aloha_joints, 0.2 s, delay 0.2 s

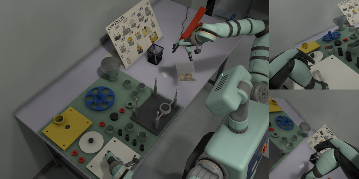R joints 150 93 -104 123 -111 90 -147, 475 -238 1096, 0 0 -100, 100 0 0, 81, tips 13 -10 103, 18 89 104, 3 90 105. L joints 7 105 -13 130 49 -22 90, 469 296 853, 15 -42 -89, -99 0 -16, 40, tips 13 -4 105, 12 -75 106, 5 -37 62. Torso joints 149. Base. Camera 68 643 1993, 40 -49 -78, -79 -62 -1
[0.118, 1.825, -0.228, 2.269, 0.853, -0.384, 1.576, 0.49, 0.013, -0.004, 0.105, 0.012, -0.075, 0.106, 0.005, -0.037, 0.062, 2.625, 1.615, -1.823, 2.142, -1.942, 1.566, -2.565, 1.00, 0.013, -0.010, 0.103, 0.018, 0.089, 0.104, 0.003, 0.090, 0.105, 0.149, 0.000, 0.000, 0.000]

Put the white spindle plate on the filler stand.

[0.141, 1.754, -0.265, 2.261, 0.844, -0.419, 1.538, 0.50, 0.013, -0.004, 0.105, 0.012, -0.075, 0.106, 0.005, -0.037, 0.063, 2.625, 1.614, -1.822, 2.142, -1.942, 1.566, -2.564, 1.00, 0.013, -0.010, 0.103, 0.018, 0.089, 0.104, 0.003, 0.090, 0.105, 0.149, 0.000, 0.000, 0.000]
